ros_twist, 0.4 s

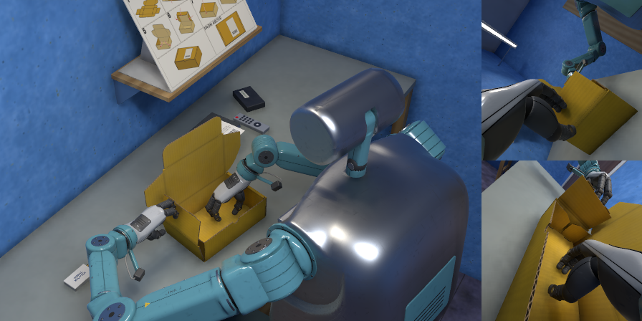R 473 -47 868, 10 0 -99, 38 93 4, 34, tips 15 22 124, 22 72 125, 5 71 125. L 490 143 962, 22 -65 -73, 2 75 -66, 39, tips 15 -20 125, 21 -73 126, 4 -76 126. Base. Camera -431 811 2138, 53 -54 -65, -71 -70 -1

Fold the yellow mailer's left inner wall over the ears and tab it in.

right_twist: {linear: {x: 0.000, y: 0.000, z: 0.000}, angular: {x: 0.00, y: 0.00, z: 0.00}}
right_gripper: {position: 0.033}
right_thumb: {thumb_x: 0.000, thumb_y: 0.000, thumb_z: 0.000}
right_index: {index_x: 0.000, index_y: 0.000, index_z: 0.000}
right_middle: {middle_x: 0.000, middle_y: 0.000, middle_z: 0.000}
left_twist: {linear: {x: 0.019, y: -0.099, z: -0.056}, angular: {x: 0.17, y: -0.35, z: -0.16}}
left_gripper: {position: 0.039}
left_thumb: {thumb_x: 0.000, thumb_y: 0.000, thumb_z: 0.000}
left_index: {index_x: 0.000, index_y: 0.000, index_z: 0.000}
left_middle: {middle_x: 0.000, middle_y: 0.006, middle_z: -0.003}
cmd_vel: {linear: {x: 0.000, y: 0.000}, angular: {z: 0.000}}
